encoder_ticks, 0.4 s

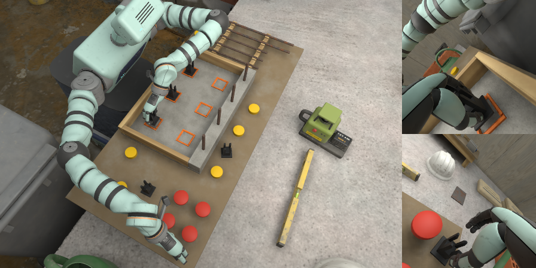R joints 121 86 -93 56 115 -67 33, 727 -536 279, -1 0 -100, 96 -28 0, 53, tips 12 6 105, 17 72 106, 4 72 105. L joints 131 34 -79 115 98 -49 41, 392 -167 251, 0 -11 -99, 0 99 -11, 22, tips 13 -20 104, 17 -55 105, 3 -55 105. Torso joints 31. Base. Camera 844 -593 1217, -22 41 -88, 88 48 0
3423,3030,992,2690,3361,1285,2421,53,12,6,105,17,72,106,4,72,105,3538,2435,1146,3359,3158,1486,2516,22,13,-20,104,17,-55,105,3,-55,105,31,0,0,2048

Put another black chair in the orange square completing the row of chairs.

3420,3027,992,2688,3361,1288,2420,54,12,5,105,17,72,106,4,72,105,3521,2441,1143,3374,3110,1505,2523,7,13,-39,98,17,-43,101,4,-48,103,32,0,0,2048
